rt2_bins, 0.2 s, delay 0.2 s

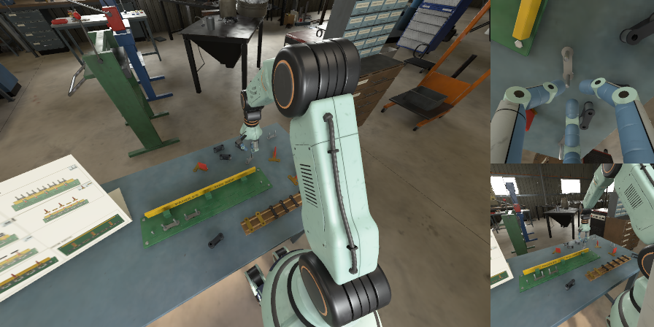R 505 -101 70, 0 1 -100, 100 -2 0, 21, tips 0 -19 147, 16 9 146, -16 9 146. Base. Head -28 52. Camera 40 174 643, 54 -29 -79, -47 -88 0

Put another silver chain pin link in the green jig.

0 128 128 128 128 128 128 218 128 128 128 128 128 128 128 128 128 128 128 128 128 128
